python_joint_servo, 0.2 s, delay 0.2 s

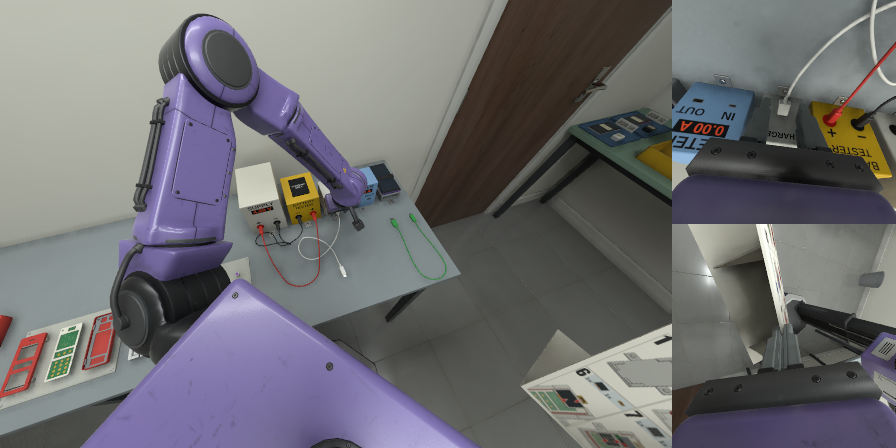R joints 152 58 5 62 7 -147 -31, 376 -595 283, -47 17 -87, -81 30 50, 2. L joints 132 20 17 114 -78 -48 138, 499 274 61, 25 30 -92, -76 64 0, 37. Torso joints 798. Base. Head 32 56. Camera 111 37 652, 47 30 -83, 53 -85 0
right.servo_j([2.659, 1.004, 0.086, 1.085, 0.121, -2.572, -0.545])
right.gripper.move(0.002)
left.servo_j([2.296, 0.355, 0.303, 1.981, -1.358, -0.841, 2.409])
left.gripper.move(0.037)
torso.move(0.798)
base.move(0.000, 0.000, 0.000)
head.move(0.561, 0.978)

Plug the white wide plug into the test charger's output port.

right.servo_j([2.652, 0.997, 0.083, 1.080, 0.135, -2.578, -0.543])
right.gripper.move(0.000)
left.servo_j([2.435, 0.428, 0.321, 2.132, -1.426, -0.840, 2.250])
left.gripper.move(0.035)
base.move(0.000, 0.000, 0.001)
